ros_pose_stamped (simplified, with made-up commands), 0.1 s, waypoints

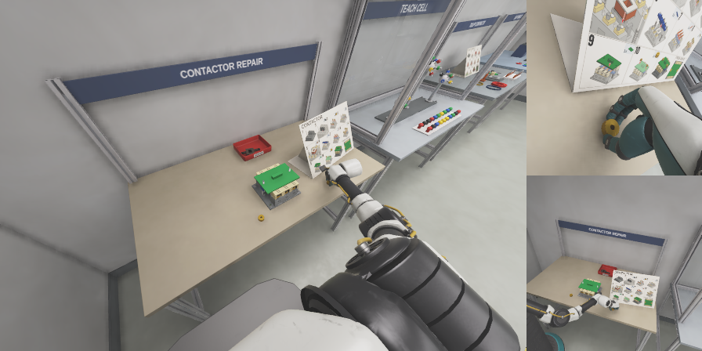R 407 -673 15, 0 0 -100, 79 -61 0, 20, tips 14 30 124, 24 65 125, 6 65 125, -10 40 61, -21 40 55. Base. Head -32 46. Camera 59 -49 708, 59 -36 -72, -52 -85 0
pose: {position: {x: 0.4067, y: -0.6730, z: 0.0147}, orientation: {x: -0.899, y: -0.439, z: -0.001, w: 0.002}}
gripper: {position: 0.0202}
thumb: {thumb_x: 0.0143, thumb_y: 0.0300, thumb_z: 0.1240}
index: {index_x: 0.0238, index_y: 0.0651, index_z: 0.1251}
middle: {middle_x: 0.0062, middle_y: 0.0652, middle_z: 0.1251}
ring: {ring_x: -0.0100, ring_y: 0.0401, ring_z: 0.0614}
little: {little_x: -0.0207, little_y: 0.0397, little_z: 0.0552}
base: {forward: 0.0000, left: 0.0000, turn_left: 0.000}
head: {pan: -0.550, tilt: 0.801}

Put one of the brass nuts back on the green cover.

pose: {position: {x: 0.4070, y: -0.6735, z: 0.0255}, orientation: {x: -0.899, y: -0.439, z: -0.001, w: 0.002}}
gripper: {position: 0.0062}
thumb: {thumb_x: 0.0163, thumb_y: 0.0466, thumb_z: 0.1190}
index: {index_x: 0.0227, index_y: 0.0560, index_z: 0.1232}
middle: {middle_x: 0.0060, middle_y: 0.0556, middle_z: 0.1219}
ring: {ring_x: -0.0100, ring_y: 0.0406, ring_z: 0.0581}
little: {little_x: -0.0207, little_y: 0.0398, little_z: 0.0526}
base: {forward: 0.0000, left: 0.0001, turn_left: 0.000}
head: {pan: -0.541, tilt: 0.801}
